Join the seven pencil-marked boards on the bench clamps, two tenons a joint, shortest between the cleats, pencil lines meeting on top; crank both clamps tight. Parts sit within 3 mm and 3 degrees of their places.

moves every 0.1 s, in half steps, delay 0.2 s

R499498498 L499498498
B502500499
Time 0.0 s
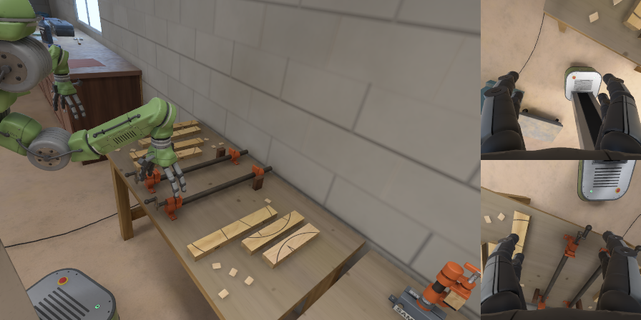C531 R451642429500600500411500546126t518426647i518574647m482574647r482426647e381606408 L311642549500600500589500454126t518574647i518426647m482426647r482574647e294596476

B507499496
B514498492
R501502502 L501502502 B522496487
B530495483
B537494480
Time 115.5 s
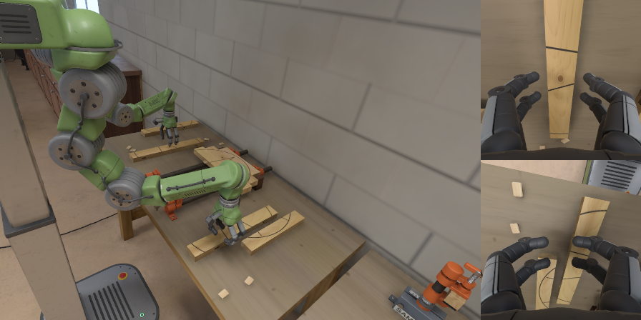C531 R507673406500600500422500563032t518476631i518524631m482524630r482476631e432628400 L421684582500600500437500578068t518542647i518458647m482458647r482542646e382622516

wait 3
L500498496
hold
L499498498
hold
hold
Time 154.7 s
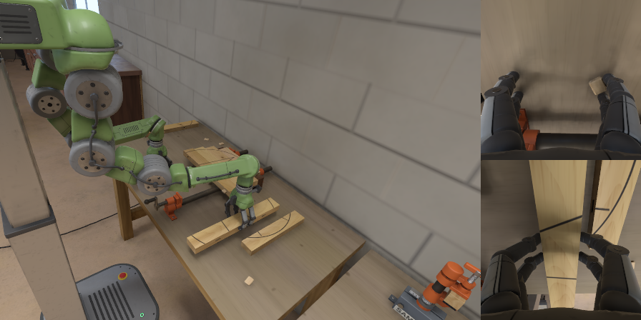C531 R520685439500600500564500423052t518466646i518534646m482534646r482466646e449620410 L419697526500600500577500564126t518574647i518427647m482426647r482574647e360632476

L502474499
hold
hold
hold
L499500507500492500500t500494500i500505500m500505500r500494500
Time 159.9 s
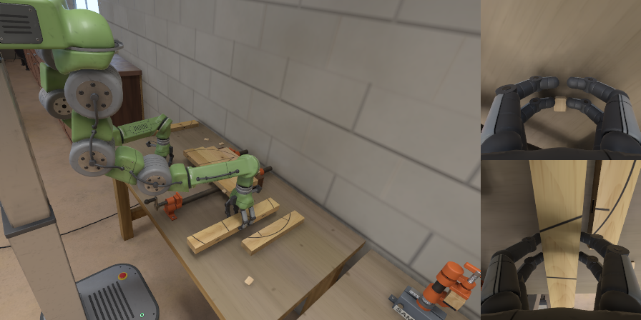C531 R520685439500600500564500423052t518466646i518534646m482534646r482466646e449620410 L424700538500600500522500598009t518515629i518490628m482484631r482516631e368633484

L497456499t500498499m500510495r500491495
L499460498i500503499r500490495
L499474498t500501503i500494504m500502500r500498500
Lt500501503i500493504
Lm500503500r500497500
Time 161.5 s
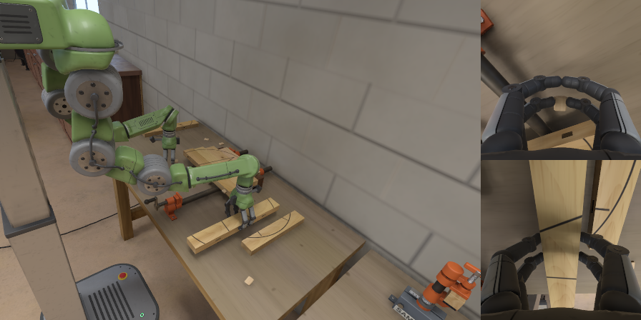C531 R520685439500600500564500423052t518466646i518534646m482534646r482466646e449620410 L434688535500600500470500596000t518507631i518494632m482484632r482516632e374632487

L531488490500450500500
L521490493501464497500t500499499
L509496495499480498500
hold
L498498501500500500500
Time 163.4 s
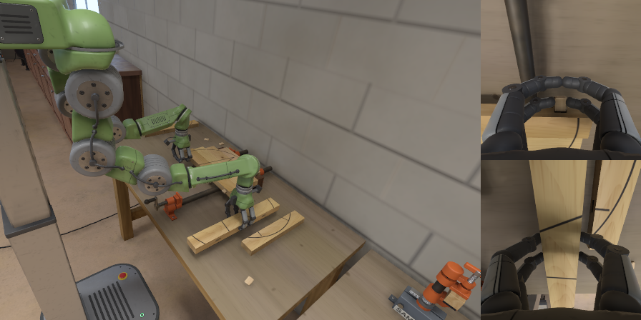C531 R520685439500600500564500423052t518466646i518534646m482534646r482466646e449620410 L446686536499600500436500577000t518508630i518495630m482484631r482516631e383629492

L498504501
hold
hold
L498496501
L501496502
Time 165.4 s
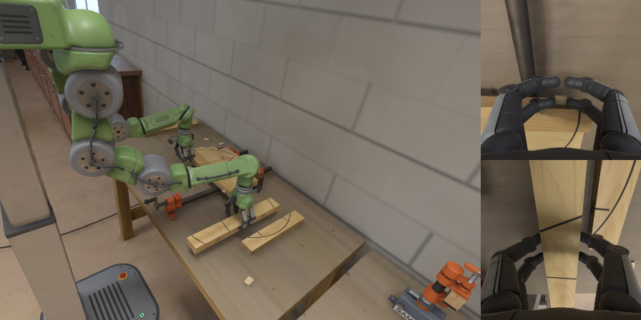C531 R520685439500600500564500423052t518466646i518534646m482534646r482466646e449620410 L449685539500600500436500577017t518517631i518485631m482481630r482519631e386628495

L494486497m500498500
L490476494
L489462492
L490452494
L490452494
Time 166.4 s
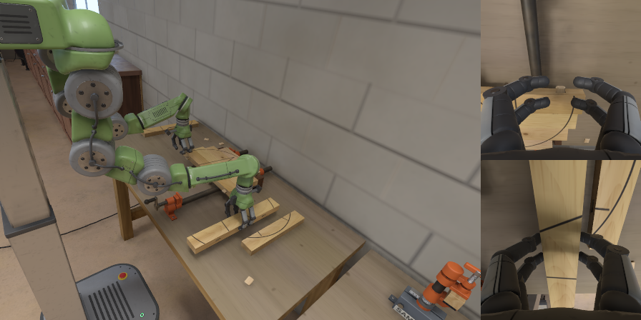C531 R520685439500600500564500423052t518466646i518534646m482534646r482466646e449620410 L447673537500600500436500577033t518524631i518476631m482476631r482524631e385626494

hold
B502500500
B509500500
B519500499
B529500499
B538500499
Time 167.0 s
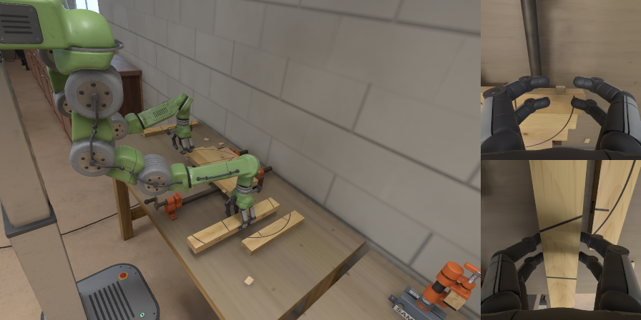C531 R521684439500600500564500423052t518466646i518534646m482534646r482466646e451620412 L448672538500600500436500577033t518524631i518476631m482476631r482524631e388626496

B545501499
B550501498
B553500498
B554500498
L495496496 B552500499
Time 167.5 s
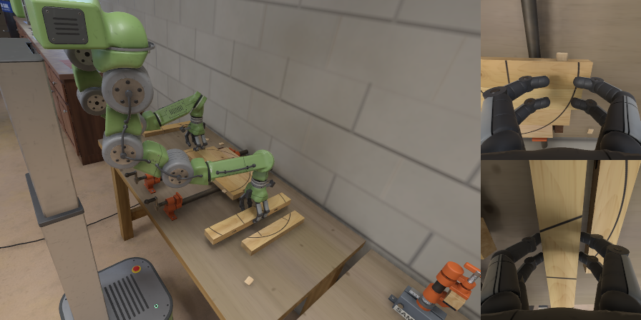C531 R539685454500600500563500423052t518466646i518534646m482534646r482466646e469620427 L466673553500600500436500577033t518524631i518476631m482476631r482524631e406626511

B548500498
B542500499
B535500499
B527500499
B518500499
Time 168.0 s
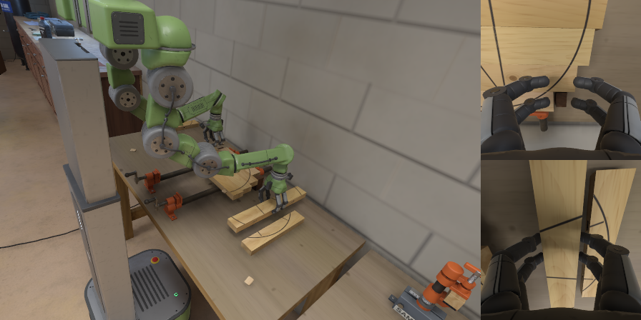C531 R560685470499600500563500422052t518466646i518534646m482534646r482466646e487620441 L488673569499600500437500577033t518524631i518476631m482476631r482524631e425626526

hold
hold
hold
hold
hold
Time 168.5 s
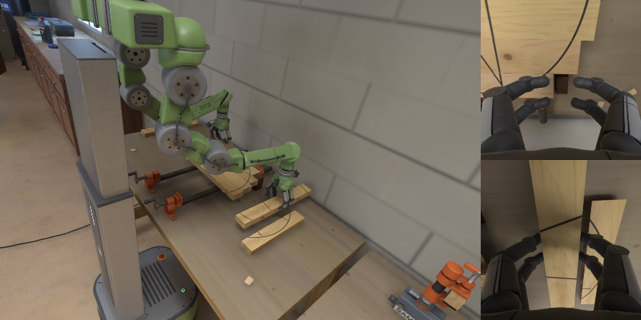C531 R563685472500600500563500422052t518466646i518534646m482534646r482466646e490620444 L491673572500600500437500577033t518524631i518476631m482476631r482524631e428626529

hold
hold
hold
hold
hold
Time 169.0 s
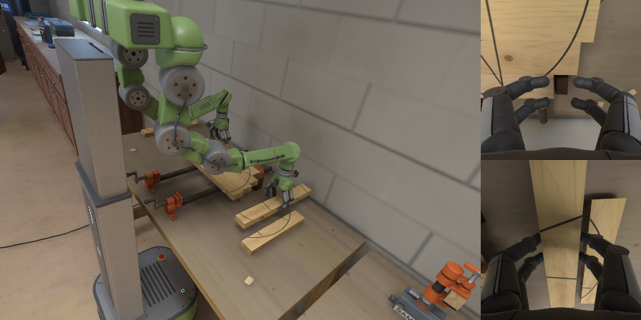C531 R563685473499600500563500422052t518466646i518534646m482534646r482466646e491620444 L491673572500600500437500577033t518524631i518476631m482476631r482524631e428626529

R482480505500508500500 L486504517500506500500
R465464512500516500500 L478512539500514500500
R445444520500526500500 L467520565500522500500
R429434525500532500500 L458524582500526500500
R414438530500540500500 L449528591502530499500
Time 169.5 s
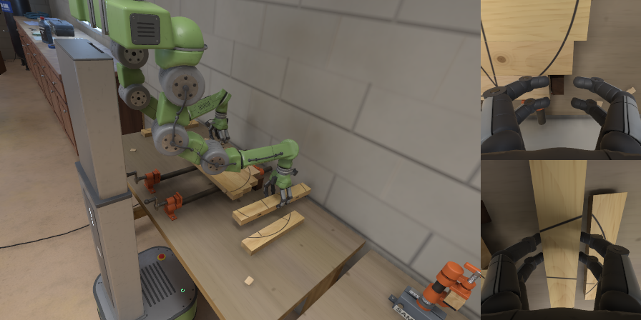C531 R558681474500600500557500418052t518466646i518534646m482534646r482466646e486620444 L488675577499600500442500581033t518524631i518476631m482476631r482524631e428626532

R401454535500546500500 L447530592502532499500
R393474537501552502500 L448530594502532499500
R391490538501554502500 L449528596502532499500
R391498538499554503500 L449530596502534499500
R389500539499554503500 L452530596502534499500
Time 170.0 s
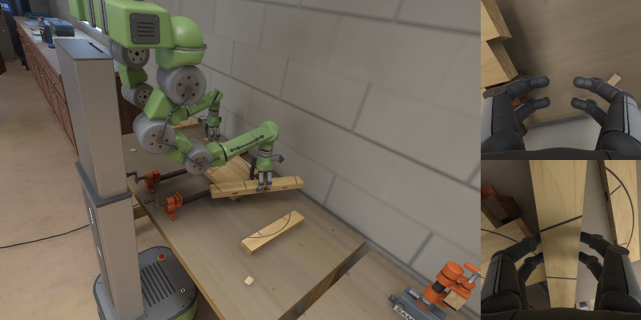C531 R532669483501600500516500401052t518466646i518534646m482534646r482466646e470620439 L475683603500600499469500595033t518524631i518476631m482476631r482524631e427623543

R388498537501554502500 L453528594502532499500
R387500536501554502500 L453524586502530499500
R388498537501554502500 L462520568502524499500
R388498537501554502500 L472514549503518501500
R388498537501554502500 L486506525
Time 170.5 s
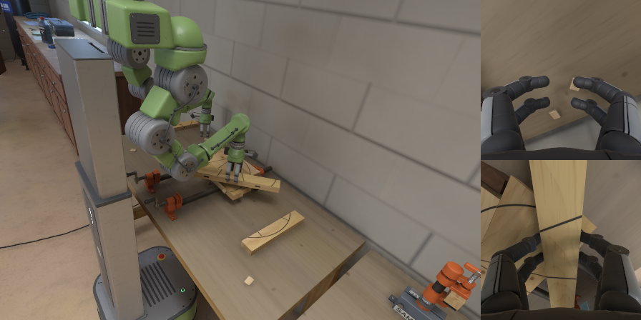C531 R507670493501600500473500404052t518466646i518534646m482534646r482466646e462624431 L464690625500600499494501600033t518524631i518476631m482476631r482524631e427616560

R390498536501554502500 L495498507
R392500536501552502500t500513498i500480496r500522494 L499496498502500499500
R402506533502548504500
R428520523502534504500 L501498497
R459530513501520502500
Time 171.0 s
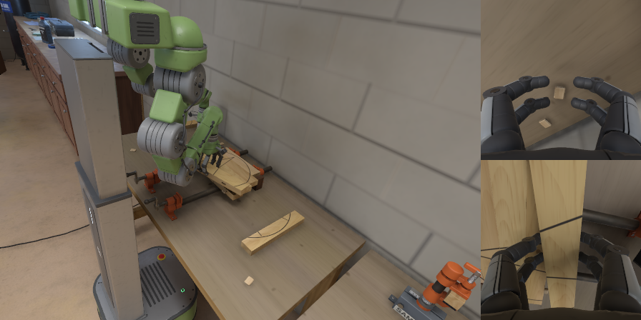C531 R479670503501600500432501427053t518466646i518534646m482534646r482466646e463628430 L461692630500600500500500600033t518524631i518476631m482476631r482524631e427614562

R482522505t500512498i500481496m500481496r500520495
Rt500511498i500482496m500482496r500519495
R498498496501500502500t500510498i500483497r500518496
Ri500484497m500483497r500517496
hold
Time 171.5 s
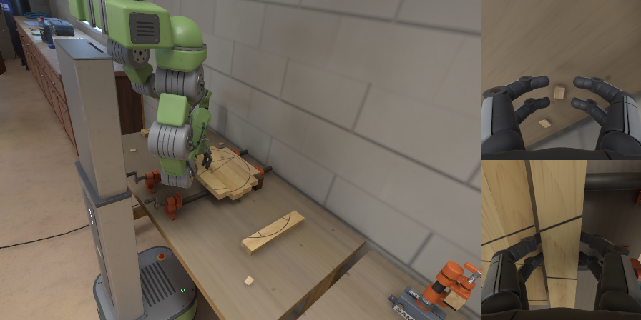C531 R471675506501600500423500436053t518466647i518534647m482534646r482466646e463630431 L462692630500600500500500600033t518524631i518476631m482476631r482524631e427614562

hold
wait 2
R503498496 L500498496
L502496495
hold
hold
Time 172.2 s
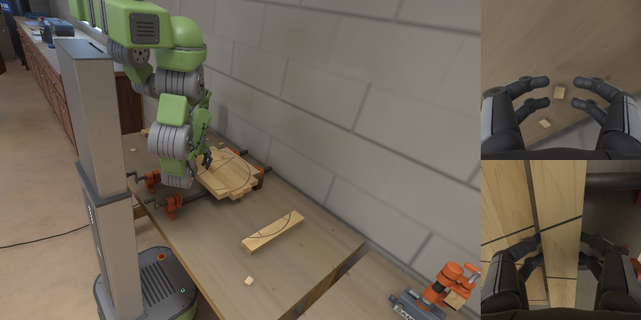C531 R472675505500600500423500436053t518466647i518535647m482535647r482466646e463631431 L462692630500600500500500600033t518524631i518476631m482476631r482524631e427614562

L499498498
R498498496 L499500498500502500500
R494508494 L502514499500508500500
R490520490 L502530499500514500500
R488524491 L502536499502516499500
R492522493 L502532499502514499500
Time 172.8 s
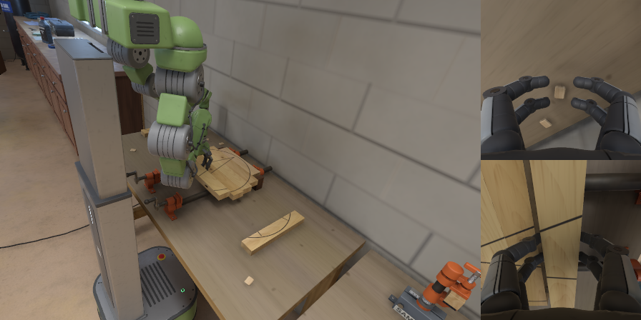C531 R471677505500600500423500436053t518466647i518535647m482535647r482466646e463631429 L462694630500600500504500600033t518524631i518476631m482476631r482524631e428613564

R497520495 L501526497
R499518494 L501518497
L498510496
R498502496
hold
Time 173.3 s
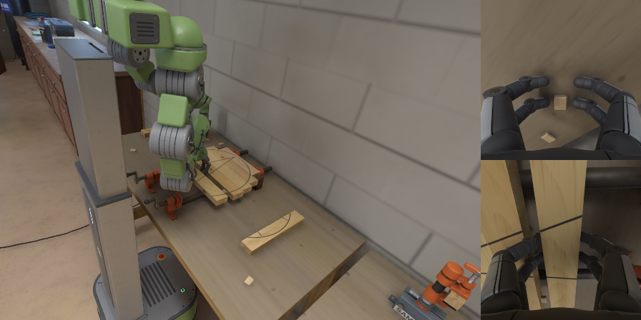C531 R470682504500600500423500436053t518466647i518535647m482534646r482466646e463633428 L462702630500600500511500599033t518524631i518476631m482476631r482524631e429611566

hold
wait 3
R500504496t500505499i500491498m500491498r500509498 Lt500493500i500505500m500505500r500495500
R500504496502500499500t500499500i500499500m500499500r500501500 L499496498500498500500
R500502496503500496500i500501500m500501500r500499500 L498498496500496500500i500505500m500505500r500495500
Rt500499500i500502500m500502500r500499500 Lt500497500i500505500m500505500r500495500
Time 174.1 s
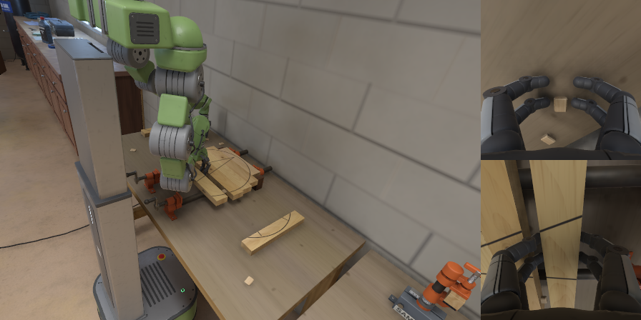C531 R470683504500600500423500436054t518465647i518535647m482535646r482465646e463633428 L462702630500600500511500599027t518521631i518478631m482478631r482522631e429611566

R500500496503500496500t500499500i500502500m500502500r500499500 L500498496501496502500i500505500m500505500r500495500
Rt500498500i500503500m500503500r500498500 Lt500498500m500504500r500496500
R498498496504500495500t500496500i500504500m500504500r500496500 L500496496500496500500t500502499i500501499m500501499r500499499
R498496496504500495500 Lt500500498i500503498m500504498r500496498
R498494496507500492500 L498498496500496500500t500499498i500504497m500505497r500495497
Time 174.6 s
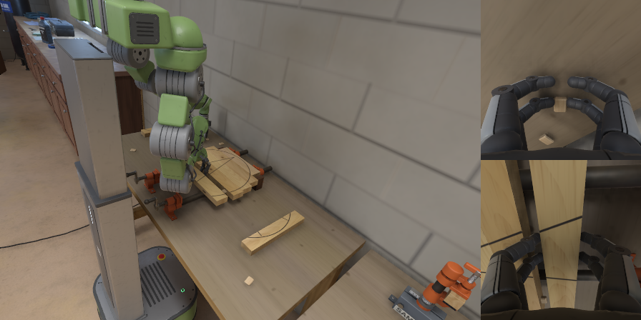C531 R470683504504600503423505436061t518461647i518538647m482538646r482462646e463633426 L462702630500600500507500600016t518516631i518485630m482484631r482516631e429612566

R496492497509500488500
R495490496516500483500 L499490498t500498499i500503499m500506497r500494497
R495490496518500479500 L501482497m500507497r500493497
R497492495516500480500 L501466497t500498499i500503499m500508496r500492496
R502494499513500486500 L500458496i500503499r500491496
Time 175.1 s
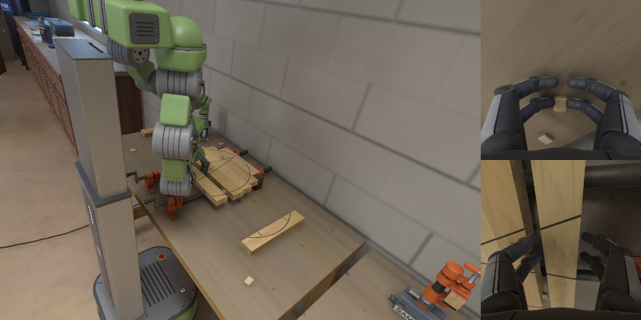C531 R469681504514598512424518437065t518459647i518540647m482540646r482460646e465633419 L462701630500600500506500600010t518515629i518489628m482484630r482516630e429612565

R508498502508500493500 L499454498t500498499i500503498m500509495r500491495
R514498509 L499460498500498500500m500510495r500490495
R516498512 L499474498
R516498512 Li500501500
R515500510
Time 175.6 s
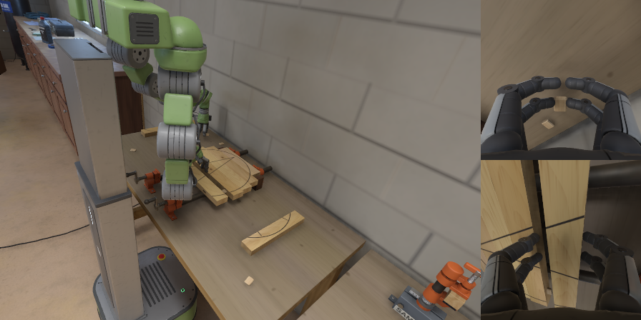C531 R472680505522596519426529439067t518459647i518542647m482542646r482460646e465633418 L462691630500600500505500600004t518513627i518493626m482484630r482516630e428614562

R515500510i500498500 Lt500502503i500493504m500502500r500498500
R514500509m500498500 Li500493504m500503500
R514498509i500497500 Li500494504r500497501
R509498504m500497500 Lm500503500r500497500
Lm500503500r500496500
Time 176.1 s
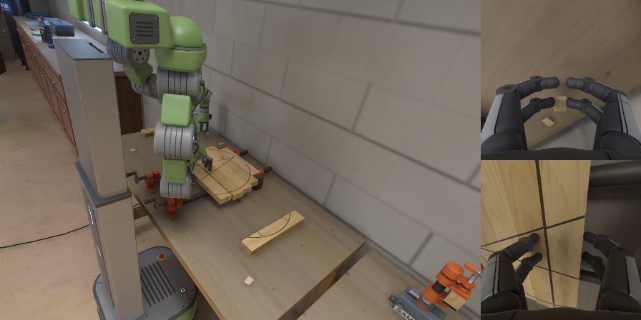C531 R475680508522596519426529439067t518459647i518542647m482543646r482460646e464633420 L462691630500600500505500600011t518514630i518488629m482484631r482516631e428614562

R493492492498500501500i500496500m500496501 Lm500504499r500496498
R486482487496500505500 Lr500496498
R489472488486500517500
R496464493476500527500i500501500m500500499 Lm500505498r500495497
R500464500475500529500i500501500m500501499 Lm500505497
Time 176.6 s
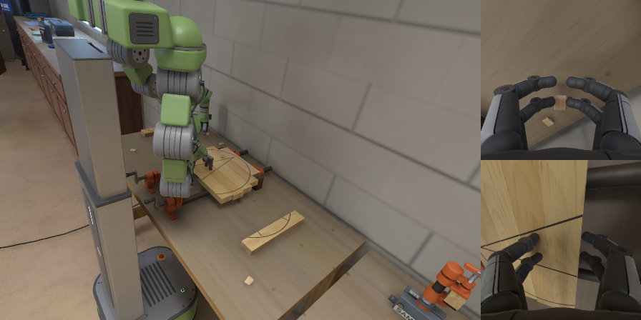C531 R474678507519597516426525438064t518459647i518540647m482540647r482460646e464632422 L462691630500600500505500600013t518515630i518486631m482484632r482516632e428614562

R498470501479500525500
R499482498488500516500i500501500 Lm500506497r500495497
Rm500501500 Lm500506497r500494497
Lm500506496r500494496
hold
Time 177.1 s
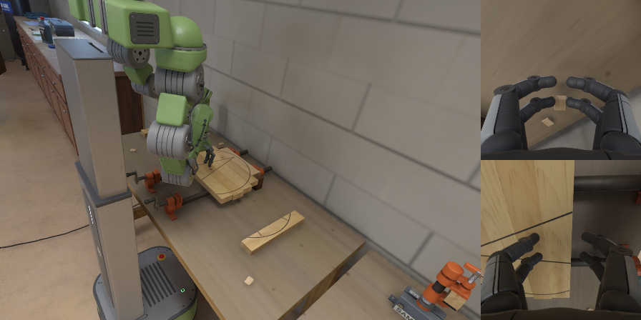C531 R473671507500600500423500436065t518459647i518540647m482540646r482460646e463629433 L462691630500600500505500600013t518515630i518486631m482484632r482516632e428614562

R499500498 Lm500507496r500493496
Lr500493496
hold
Lm500508496r500492496
Lr500492495
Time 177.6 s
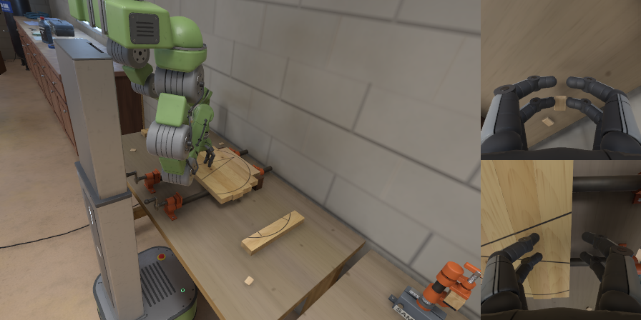C531 R473671507500600500423500436065t518459647i518541647m482541646r482460646e463629433 L462691630500600500505500600013t518515630i518486631m482484631r482516631e428614562

R503498496 L499496494t500498501i500503500m500504498r500496498
R519498490 L501492477500498500500t500495500i500505500m500502499r500498499
R541500480 L502488453500494500500i500505500m500501499r500499499
R567500468 L505482425500490500500t500496500i500505500
R586500461 L507476403500488500500t500497500i500505499
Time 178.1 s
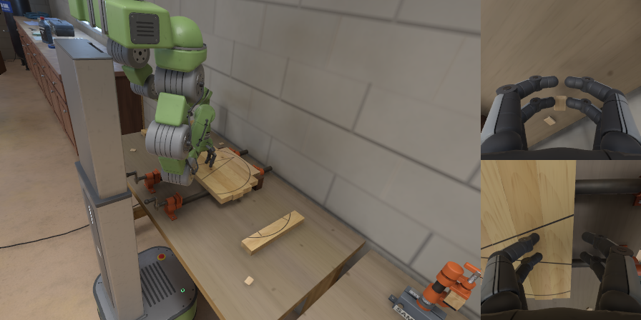C531 R477671505500600500423500436065t518459647i518541647m482541646r482460646e463629432 L462690626500600500503500600005t518511630i518490631m482484631r482516631e426617558

R597500457 L509474391500486500500t500497500i500505500r500499500
R602500454 L507476387500486500500t500497500i500503500
R603500451 L507476387498486501500t500496500
R601500448 L507476387498484501500t500500499i500502499m500502499r500498499
R594500438 L508476389498484501500t500500498i500504497m500504498r500496498
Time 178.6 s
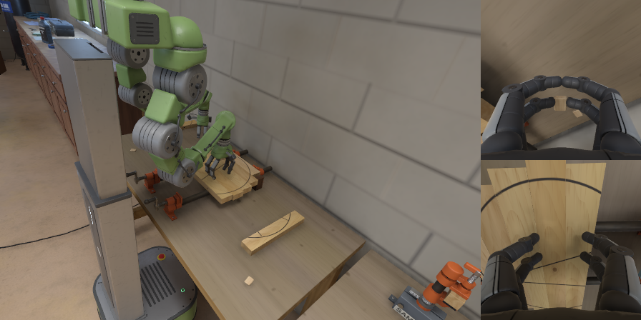C531 R502671495499600501423500436065t518459647i518541647m482541646r482460646e462628431 L464684599500600501491499600000t518507631i518494631m482484631r482516631e419627536

R589500429 L509476386497484499500
R584502423 L509478386497486499500
R582500420 L508482384498486501500
R576500414 L508490384498484501500
R567500409 L508496384497484499500
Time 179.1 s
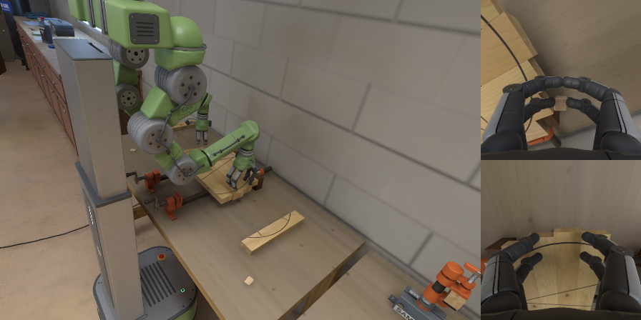C531 R525672477499600501423500436065t518459647i518541647m482541646r482460646e464626434 L467678570500600502478499598000t518508630i518495630m482484631r482516631e410630519

R556500402 L508500384497484499500
R547500397 L508502384498484501500
R541500394 L506502385498484501500
R538500393 L506500385497486499500
R530498391 L508502384497486499500
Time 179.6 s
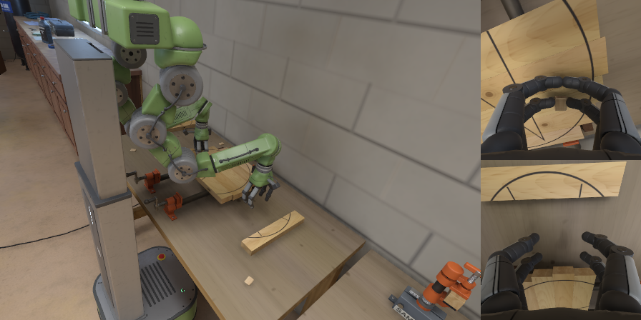C531 R539672452499600501423500436065t518459647i518541647m482541646r482460646e466625434 L469677541500600502464498593000t518508630i518495630m482484631r482516631e400632510

R519500388 L508502384497484499500
R509500386 L508502384497484499500
R503500387 L508500384497484499500
R500500391497500499500 L508500384497484499500
R501498397 L508500384497484499500
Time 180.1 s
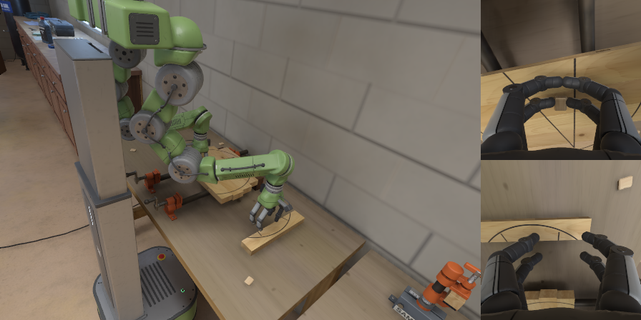C531 R544672420500600501423501436065t518459647i518541647m482541646r482460646e470623433 L472678508500600501451499587000t518508630i518495630m482484631r482516631e396633510

R502498415 L508502384497484499500
R501500438 L508504384498486501500
R498500467 L507516391498486501500
L506528401497486499500
L503536426497490499500
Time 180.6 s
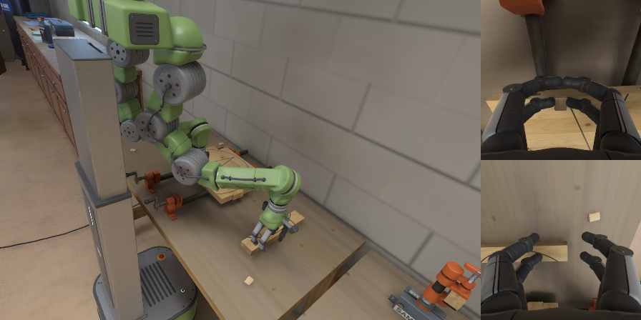C531 R545672403500600501423500436065t518459647i518541647m482541646r482460646e474622430 L474680479500600502439498580000t518508630i518495630m482484631r482516631e404635509

L501536452497494499500
R498498501 L500524475
hold
L499500498497500499500
hold
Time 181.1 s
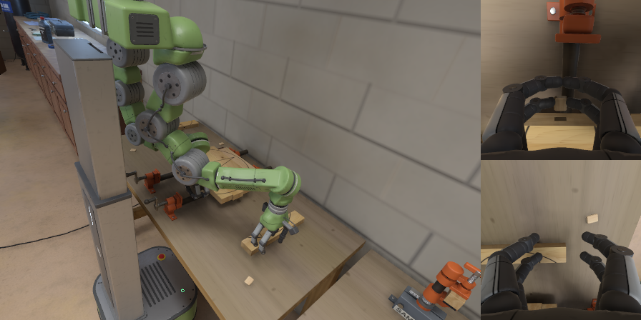C531 R545672403500600500423500436065t518459647i518541647m482541646r482460646e474622430 L474686470500600501436499577000t518508630i518495630m482484631r482516631e408636507

L498500501
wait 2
R496498502 L497500504
hold
R497498504 L497500504
hold
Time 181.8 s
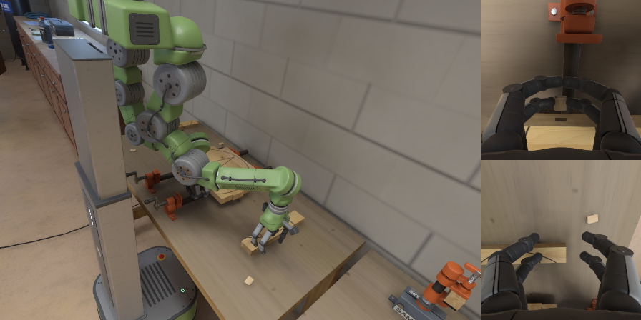C531 R545672404500600500423500436065t518459647i518541647m482541646r482460646e474622430 L474686471500600500436500577000t518508630i518495630m482484631r482516631e407637507

R498498501
hold
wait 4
L507498508
L516498517
L519498519
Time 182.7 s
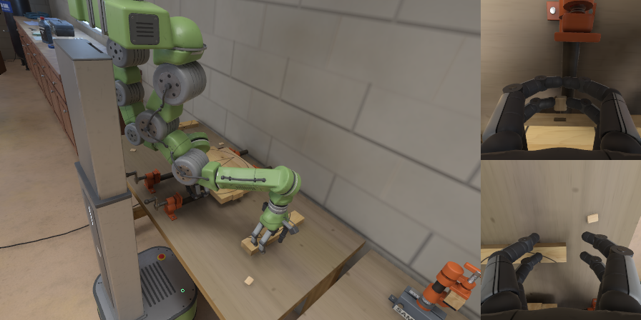C531 R545672404500600500423500436065t518459647i518541647m482541646r482460646e474622430 L475686471500600500436500577000t518508630i518495630m482484631r482516631e408637507

L517498516
L510496510
L503496505
L499500503
L499502503
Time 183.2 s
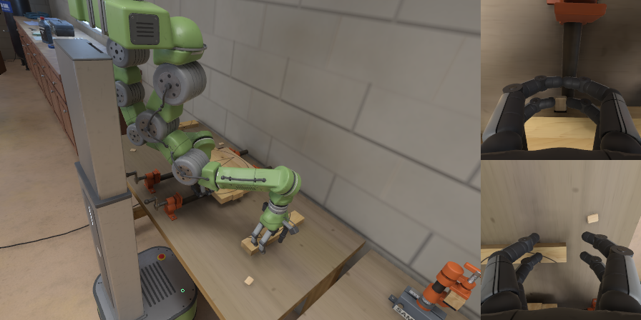C531 R545672404500600500423500436065t518459647i518541647m482541646r482460646e474622430 L479686475500600500436500577000t518508630i518495630m482484631r482516631e410636506

L499504503
hold
L501500502
L501498502
hold
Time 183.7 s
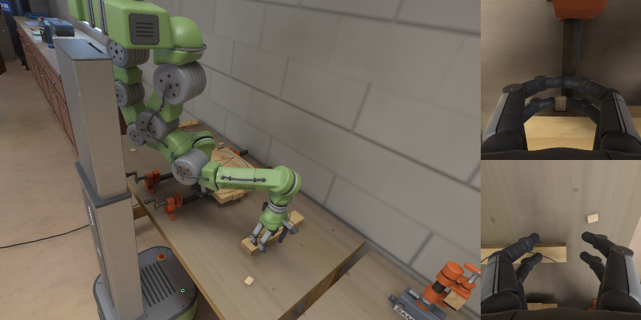C531 R545672404500600500423500436065t518459647i518541647m482541646r482460646e474622430 L479686475500600500436500577000t518508630i518495630m482484631r482516631e410636506

L499498503
L504498507
L507498510
L510498510
L509498509
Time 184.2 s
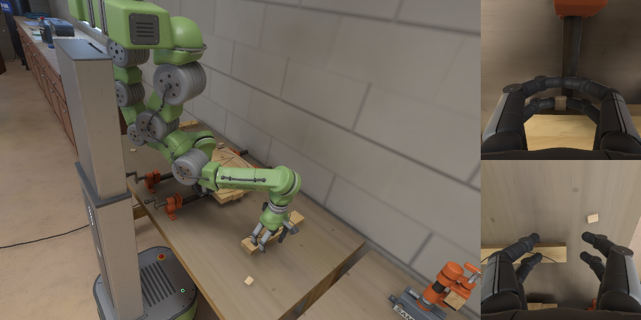C531 R545672404500600500423500436065t518459647i518541647m482541646r482460646e474622430 L480686476500600500436500577000t518508630i518495630m482484631r482516631e411636506

L506498506
hold
hold
hold
L498498501t500503500i500497500m500501499r500499499
L498496501t500510501i500488501m500496500r500504500
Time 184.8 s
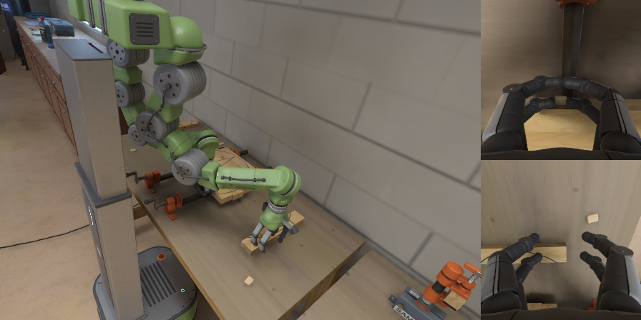C531 R545672404500600500423500436065t518459647i518541647m482541646r482460646e474622430 L482686477500600500436500577000t518508630i518495630m482484631r482516631e412636506

Lt500514501i500482501m500492500r500507500
L498496501t500512500i500484500m500492500r500508500
L497494499t500507500r500507500
L494486497i500496500m500498500r500503500
L490476494
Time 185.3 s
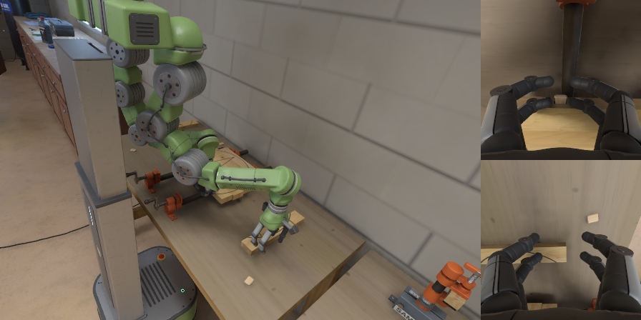C531 R545672404500600500423500436065t518459647i518541647m482541646r482460646e474622430 L482685477500600500436500577028t518523631i518479631m482477631r482523631e412636506

L487462493r500499500
L489454492
L490456494
L493464495
L495478498
